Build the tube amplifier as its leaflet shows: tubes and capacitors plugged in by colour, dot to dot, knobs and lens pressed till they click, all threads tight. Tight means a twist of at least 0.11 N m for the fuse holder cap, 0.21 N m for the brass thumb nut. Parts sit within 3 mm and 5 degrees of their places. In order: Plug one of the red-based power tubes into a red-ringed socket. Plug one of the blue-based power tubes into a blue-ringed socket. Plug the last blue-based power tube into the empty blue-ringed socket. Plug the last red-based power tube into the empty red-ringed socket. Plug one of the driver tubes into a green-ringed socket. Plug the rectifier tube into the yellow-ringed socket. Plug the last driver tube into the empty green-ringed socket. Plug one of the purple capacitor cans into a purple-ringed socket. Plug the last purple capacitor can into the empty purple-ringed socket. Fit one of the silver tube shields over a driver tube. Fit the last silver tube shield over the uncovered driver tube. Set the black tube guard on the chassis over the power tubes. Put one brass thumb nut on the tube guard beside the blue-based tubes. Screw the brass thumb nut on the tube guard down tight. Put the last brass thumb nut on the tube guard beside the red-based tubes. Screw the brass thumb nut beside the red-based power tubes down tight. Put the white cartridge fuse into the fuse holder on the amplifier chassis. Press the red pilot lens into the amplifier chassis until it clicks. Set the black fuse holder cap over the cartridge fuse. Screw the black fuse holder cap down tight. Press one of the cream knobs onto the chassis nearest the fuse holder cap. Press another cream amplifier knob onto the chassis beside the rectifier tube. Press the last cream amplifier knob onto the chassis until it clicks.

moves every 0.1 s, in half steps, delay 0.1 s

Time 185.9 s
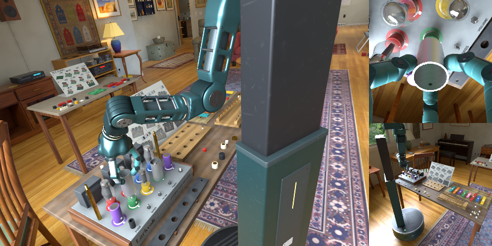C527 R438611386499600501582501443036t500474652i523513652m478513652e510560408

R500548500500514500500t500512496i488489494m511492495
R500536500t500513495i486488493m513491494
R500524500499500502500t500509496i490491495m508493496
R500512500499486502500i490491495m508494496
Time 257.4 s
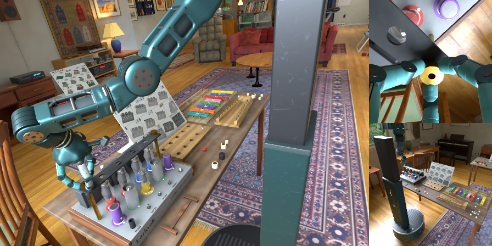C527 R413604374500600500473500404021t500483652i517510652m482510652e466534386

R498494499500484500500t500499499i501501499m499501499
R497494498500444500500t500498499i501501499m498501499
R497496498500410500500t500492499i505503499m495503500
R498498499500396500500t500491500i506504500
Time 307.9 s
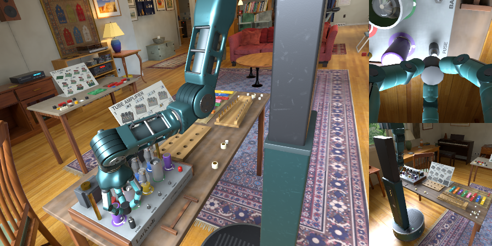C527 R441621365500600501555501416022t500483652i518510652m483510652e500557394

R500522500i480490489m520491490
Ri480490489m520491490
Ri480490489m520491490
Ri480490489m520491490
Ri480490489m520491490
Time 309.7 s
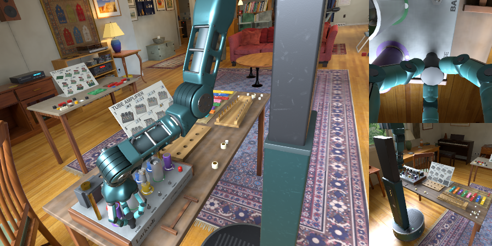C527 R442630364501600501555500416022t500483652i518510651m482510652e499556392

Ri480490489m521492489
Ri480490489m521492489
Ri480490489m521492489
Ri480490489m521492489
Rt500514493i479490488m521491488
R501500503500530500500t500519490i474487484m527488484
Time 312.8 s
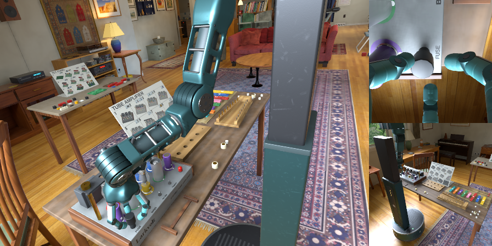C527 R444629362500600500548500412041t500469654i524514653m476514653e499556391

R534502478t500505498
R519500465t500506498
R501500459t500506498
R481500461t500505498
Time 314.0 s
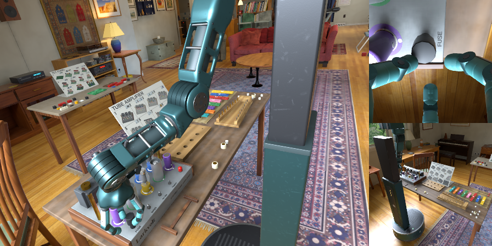C527 R441629359499600499548499412038t500473652i524514653m476514653e495554387

R544506517
R541504497
R532502477t500503500
R516500465t500504499
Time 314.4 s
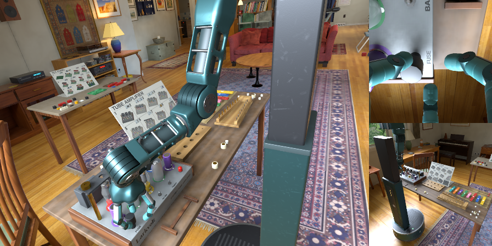C527 R448629361500600500548500412042t500467654i524514653m476514653e501557392

R500500461t500506499
R480500463t500506498
R466498468t500504499
R459498487
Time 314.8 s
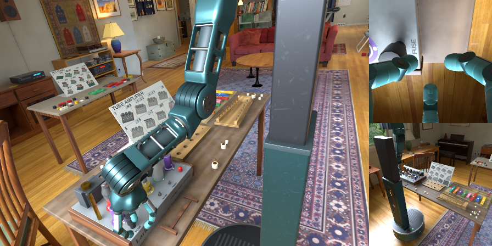C527 R448629354500600499547500412037t500474652i524514653m476514653e500555387

R462502505t500499500
R471500522t500497501
R485498533t500496501
R502500539
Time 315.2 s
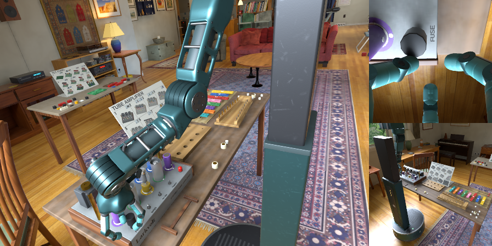C527 R441629355500600499548499412036t500476651i524514653m476514653e494552385

R518502536t500495501
R532504528t500496501
R543504514
R541504494t500501500
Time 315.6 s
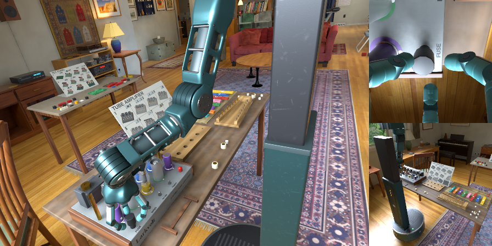C527 R444629362500600499548500412041t500469653i524514653m476514653e498556390

R532502477t500503500
R518502466t500505499
R500502461t500506499
R481500461t500506499
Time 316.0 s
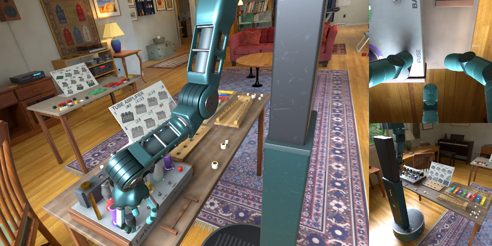C527 R450630358500600500547500412040t500470653i524514653m476514653e502557390

R466498468t500504499
R459500487
R462500505t500499500
R473498521t500497501
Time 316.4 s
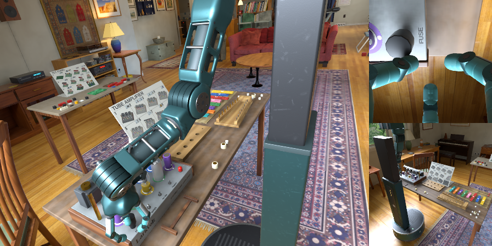C527 R444630353500600500547500412036t500476652i524514653m476514653e496553384

R485498533t500496501
R500500542t500496501
R513502545t500495501
R515504537t500496501
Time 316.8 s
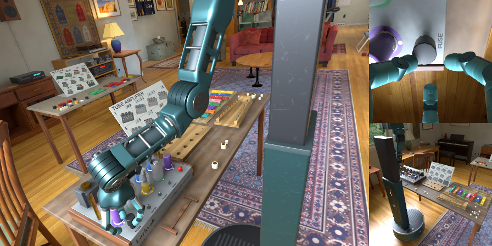C527 R441629359500600499548499412038t500474652i524514653m476514653e495554387

R505504524t500497501
R497500512t500500501
R497500505t500501500
hold
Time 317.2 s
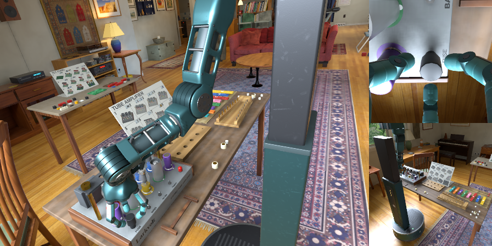C527 R442630364500600499548499412040t500470653i524514653m476514653e498556392

Rt500501499
hold
hold
R506500490
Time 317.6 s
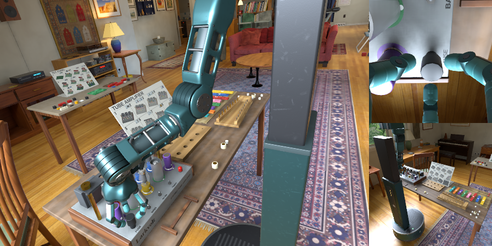C527 R442630364500600499547499412039t500472652i524514653m476514653e498556392

R512500479
R524500484
R532502493
R535502488t500504500
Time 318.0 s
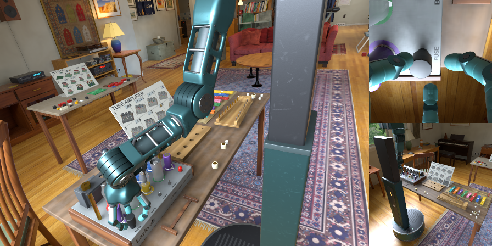C527 R445630362500600500547500412041t500468653i524514653m476514653e499556391

R529502475500500500500t500506499
R514502464t500507499
R500500458t500507498
R494500464t500505499
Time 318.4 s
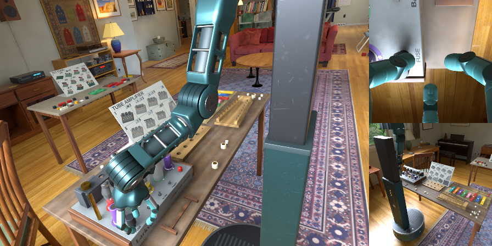C527 R451630357500600501547501412039t500472653i524514653m476514653e501557390

R491500472
R482502483t500499500
R465498488t500497501
R456498504
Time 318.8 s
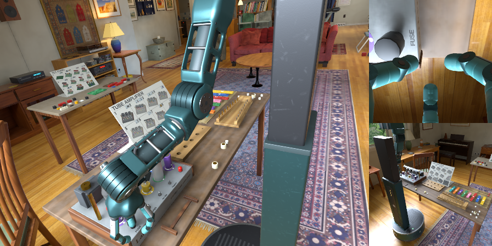C527 R447630351500600500547500412037t500475652i524514653m476514653e498554384

R458500519t500498500
R471500534
R486500543
R505500547
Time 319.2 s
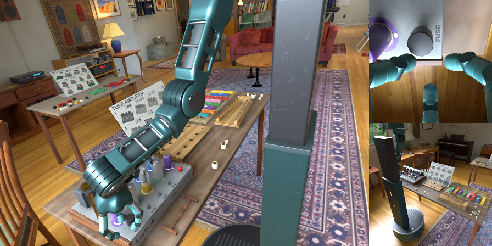C527 R439630356500600500547500412039t500472652i524514653m476514653e493551384

R516500544500498500500
R513504529500486500500
R506508513502476501500
R502506504502482501500
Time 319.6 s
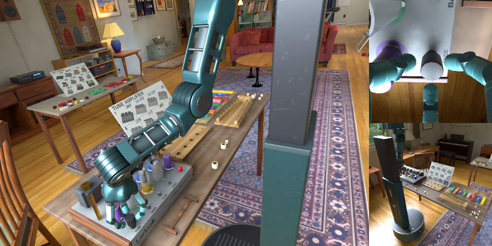C527 R441631364500600500553500415039t500472652i524514653m476514653e498556391

R500502500
hold
hold
Rt500502500i497499500m503498500
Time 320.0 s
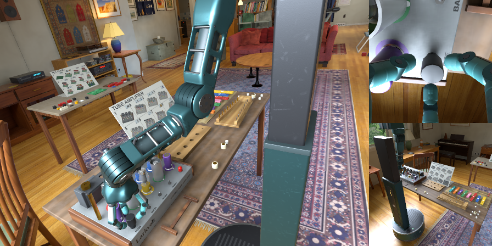C527 R441631364500600500558500418039t500472652i524514653m476514653e499557393

Rt500504500i496497500m505497500
Rt500504500
Rt500504500i495497500m505497500
Rt500504500i495497500m505497500
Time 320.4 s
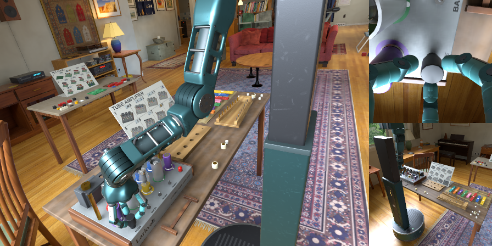C527 R442631364500600500558500418030t500476652i520512653m480511653e499557393

Rt500504501i499500500m501500500
Rt500504500
Rt500505500m500500499
Rt500506500
Rt500503498i494497497m506496497
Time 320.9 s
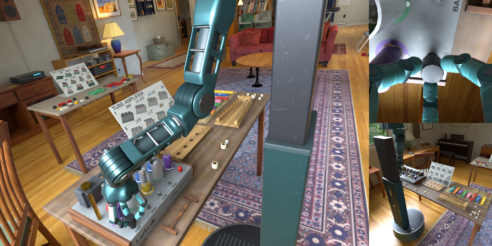C527 R442631364500600500558500418026t500481653i520511653m481511653e499557393

Rt500511494i483490491m517490491
Rt500518489i474485484m526485484
Rt500521488i472484481m529484481
Ri472484482m528484482
hold
Rt500519490
hold
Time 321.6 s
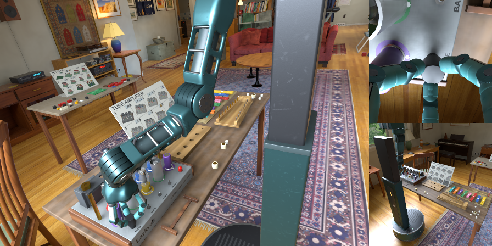C527 R441631364500600500558500418021t500484651i518510652m483510652e499557393

hold
R503500499498544499500
R503500499498586499500
R503500499500604500500
R503500499501606498500
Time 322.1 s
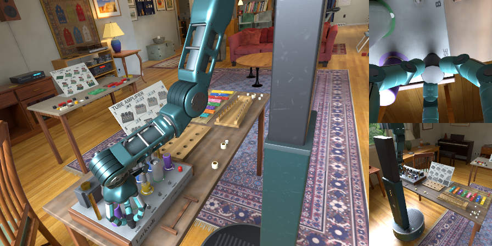C527 R442631364500600499521499402021t500484651i518510652m483510652e495554389

R501500498501606498500
R501498498501600498500
R503498499501564498500
R500498500500526500500
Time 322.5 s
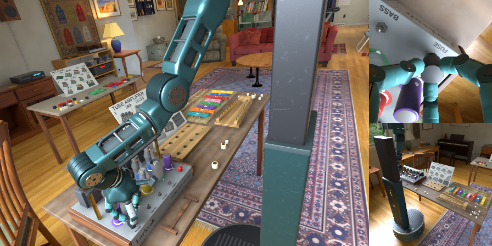C527 R442631364500600500451500413021t500483652i517510652m483510652e483546384

hold
hold
Rt500516492i479489488m521489488
R500496500t500506498i492496497m508496497
Rt500499500i501500500m499500500
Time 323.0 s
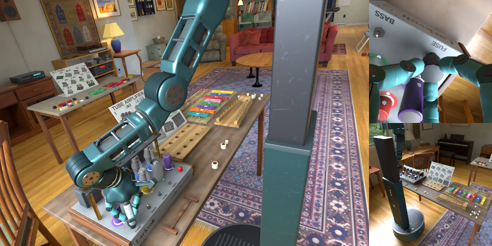C527 R442631364499600500448500415021t500483652i518510652m483510652e482545384

R502496501t500499500
R502494501t500499499i501501499m499501499
R500494500t500498499i501501499m498501499
R493486496497496498500t500493500i504503500m496503500
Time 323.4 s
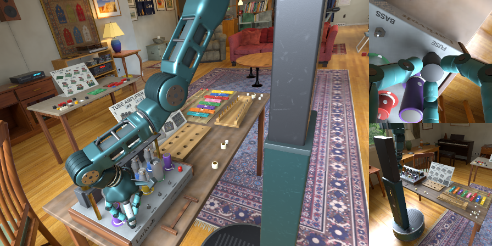C527 R442630364500600500447500415026t500480652i520511652m481511653e482546385

R486476489492490498500t500490500i508504500m492504500
R472468481480478498500i506503500
R459460478467464497500i503502500m496502500
R447446480461448500500
